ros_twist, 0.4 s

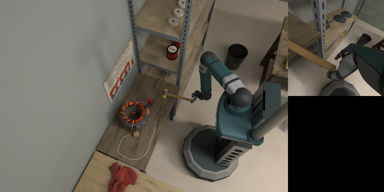R 300 -244 755, 37 26 -89, -1 -96 -29, 33, tips 15 14 124, 15 80 126, 6 44 74. Base. Camera 376 693 2517, 17 -44 -88, -97 -25 -6

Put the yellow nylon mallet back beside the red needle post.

twist: {linear: {x: 0.034, y: 0.026, z: 0.017}, angular: {x: -0.15, y: -0.28, z: -0.08}}
gripper: {position: 0.021}
thumb: {thumb_x: 0.000, thumb_y: 0.016, thumb_z: -0.002}
index: {index_x: 0.003, index_y: -0.019, index_z: -0.002}
middle: {middle_x: 0.000, middle_y: 0.000, middle_z: -0.003}
cmd_vel: {linear: {x: 0.000, y: 0.000}, angular: {z: 0.000}}
